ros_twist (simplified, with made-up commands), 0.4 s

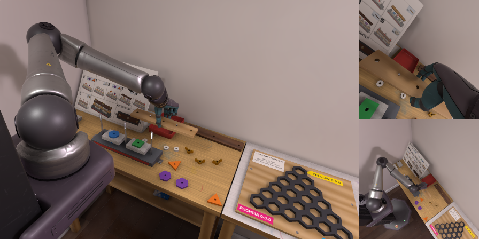R 512 -47 150, 2 -1 -100, 100 0 2, 50, tips 16 15 124, 23 80 126, 6 80 125, -10 42 56, -22 42 51. Base. Camera -204 -398 700, 77 30 -56, 41 -91 8

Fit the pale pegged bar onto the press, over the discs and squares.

twist: {linear: {x: -0.113, y: 0.193, z: 0.066}, angular: {x: -0.01, y: -0.01, z: 0.02}}
gripper: {position: 0.035}
thumb: {thumb_x: 0.000, thumb_y: 0.000, thumb_z: 0.000}
index: {index_x: 0.000, index_y: 0.000, index_z: 0.000}
middle: {middle_x: 0.000, middle_y: 0.000, middle_z: 0.000}
ring: {ring_x: 0.000, ring_y: 0.000, ring_z: 0.000}
little: {little_x: 0.000, little_y: 0.000, little_z: 0.000}
cmd_vel: {linear: {x: 0.000, y: 0.000}, angular: {z: 0.000}}
